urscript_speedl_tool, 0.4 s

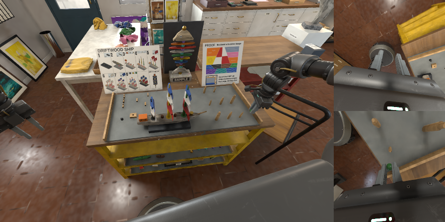R 479 560 479, -1 100 1, 13 -1 99, 15. L -530 454 275, 11 99 -8, 55 1 84, 35. Base. Camera 1456, 0 76 65, 100 0 0

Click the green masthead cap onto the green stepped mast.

speedl(in_tool([0.232, -0.046, -0.142, 0.00, 0.00, 0.00]), a=5) # right
rq_move(255) # right
speedl(in_tool([0.000, 0.000, 0.000, 0.00, 0.00, 0.00]), a=5) # left
rq_move(174) # left
set_base([0.000, 0.000, 0.000])
